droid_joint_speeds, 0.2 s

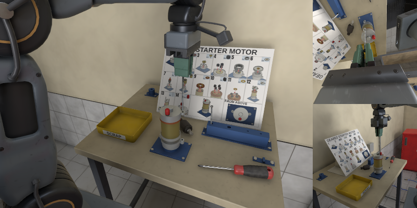R joints 28 4 91 1 86 -109, 406 -185 286, 0 1 -100, -99 17 1, 8. Torso joints 408. Base. Camera -63 -289 471, 80 32 -51, 34 -94 -6

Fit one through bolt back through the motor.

[0.00, 0.00, 0.11, 0.00, -0.11, -0.01, 1.00, 0.000, 0.000, 0.000, 0.00]
